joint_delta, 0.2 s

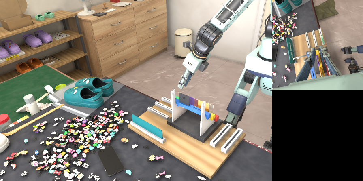R joints -12 29 -29 107 -16 42 -93, 493 -211 203, 2 -42 -91, -100 -2 -1, 20. Torso joints 306. Base. Camera 1229 339 771, -53 -65 -54, -72 68 -11

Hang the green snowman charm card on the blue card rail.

R508538483543473418522500 B500500500
